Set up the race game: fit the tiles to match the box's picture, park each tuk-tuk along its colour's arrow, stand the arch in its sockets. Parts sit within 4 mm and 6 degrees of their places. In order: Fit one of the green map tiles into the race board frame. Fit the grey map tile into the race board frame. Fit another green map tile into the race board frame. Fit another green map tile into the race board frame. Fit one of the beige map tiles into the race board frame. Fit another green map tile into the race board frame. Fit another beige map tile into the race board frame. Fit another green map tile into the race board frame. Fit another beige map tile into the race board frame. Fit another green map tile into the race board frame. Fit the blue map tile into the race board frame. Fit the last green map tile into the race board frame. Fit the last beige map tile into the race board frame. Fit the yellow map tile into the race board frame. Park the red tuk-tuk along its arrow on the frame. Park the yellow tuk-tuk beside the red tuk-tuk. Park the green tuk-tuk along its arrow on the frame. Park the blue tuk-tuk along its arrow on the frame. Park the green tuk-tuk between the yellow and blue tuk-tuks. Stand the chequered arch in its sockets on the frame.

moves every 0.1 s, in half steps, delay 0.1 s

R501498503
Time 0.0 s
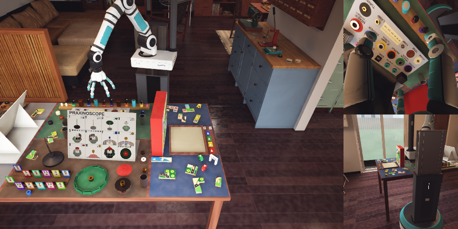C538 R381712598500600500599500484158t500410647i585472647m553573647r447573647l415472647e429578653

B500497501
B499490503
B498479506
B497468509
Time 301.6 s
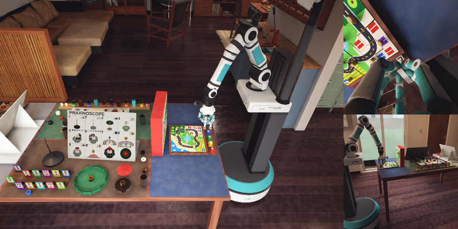C538 R567757568499600499600501502016t500487644i513497646m512512644r488511644l488497645e614606589

R501508503
R501510503
R502508501
R502504501
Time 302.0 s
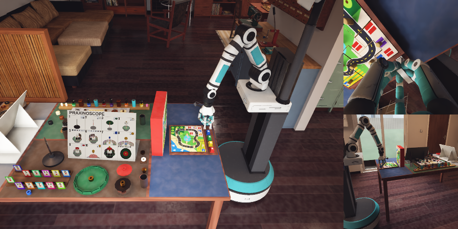C538 R567760568501600498600499499016t500487644i513497646m512512644r488511644l488496645e612607589

R502502501
R502504501
hold
hold
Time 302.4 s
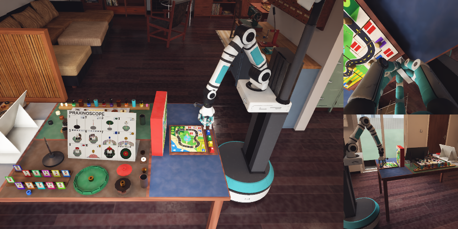C538 R567761568501600498600499499016t500487644i512497646m512512644r488511644l488496646e611608589

hold
Rt500504497i491500495m494497497r506497497l510499495
R501498503t500499500i499500500m500499500r500499500l501500500
Ri500499500m500501500r500501500l499500500
Ri500499500
Rt500499500i500499500m500502500r500502500
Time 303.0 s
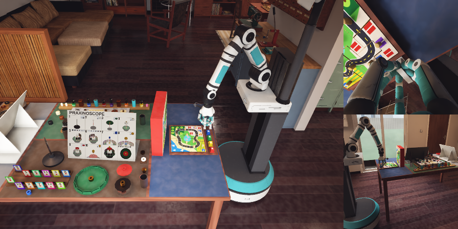C538 R567761568501600498600499499018t500485645i514497646m514512645r487511645l487496646e611608589

Ri501499500l499499500
Rt500495500i505498499m502505500r498505500l495497499
Rt500490501i513495499m505512501r495512501l487495500
Rt500487501i514495500m507516501r493516501l485495500
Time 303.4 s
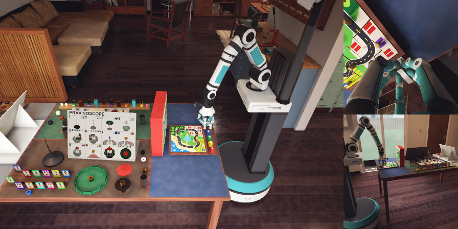C538 R567761568501600498600499499025t500482645i517495646m515515644r485515645l484495645e611608589

Rt500489502i512496501m505511502r495511502l488496501
Rt500493501m502505501r498505501
Rm499500501r501500501
R502488501
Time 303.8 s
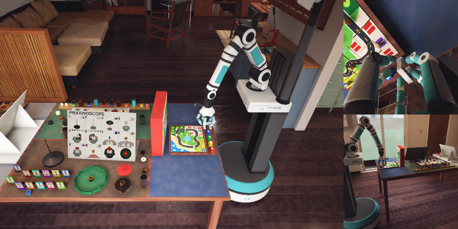C538 R567761568501600498600499499050t500469646i530491646m521528646r480527646l470490646e611608589

R502472501m498498500
R503454510500502500500t500495500i504498500m501502500r498503500l496499500
R502440522500504500500t500492500i507497500m504505500r496506500l492498500
R501430548500510500500t500492500i508497500m505506500r495506500l492498500
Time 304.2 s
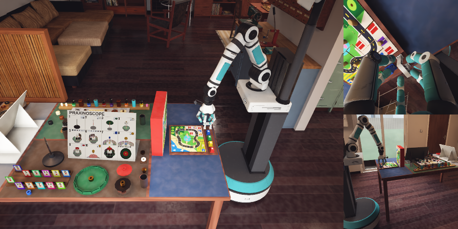C538 R567754569501600498600499498053t500466646i532490646m520528646r480528647l468489646e615605590

R502424578500518500500i505498500
R503420598502526501500
R504420602503530499500
R503432587503530499500
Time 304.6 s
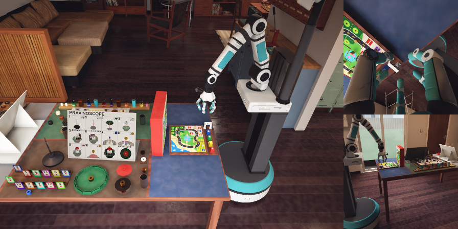C538 R567738586500600498599500483065t500459646i539487646m524533646r476533647l462488646e628597601

R503448565503530499500
R501466543502526501500
R501480526502518501500
R501490513503510499500
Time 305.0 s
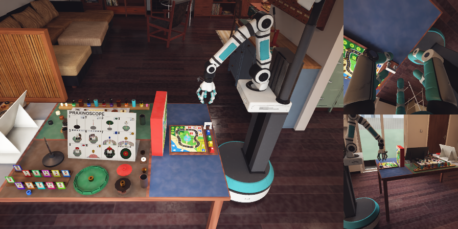C538 R568728598500600499593500464066t500459646i539487646m524533647r476533647l461488646e639594607

hold
hold
hold
R501498503
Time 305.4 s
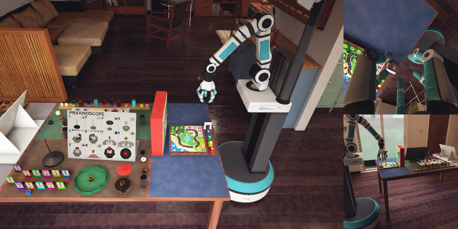C538 R568727599500600500592500461066t500459646i539487646m524533647r476533647l461488646e640594607

hold
hold
hold
hold
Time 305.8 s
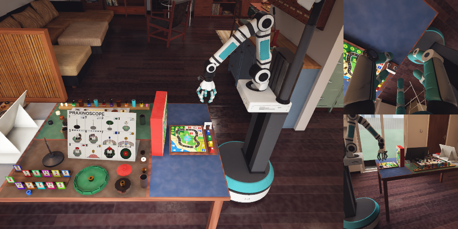C538 R568727599500600500592500461066t500459646i539487646m524533647r476533647l461488646e640594607

hold
hold
hold
hold
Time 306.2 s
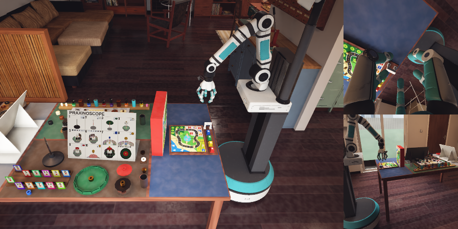C538 R568727599500600500592500461066t500459646i539487646m524533647r476533647l461488646e640594607

done
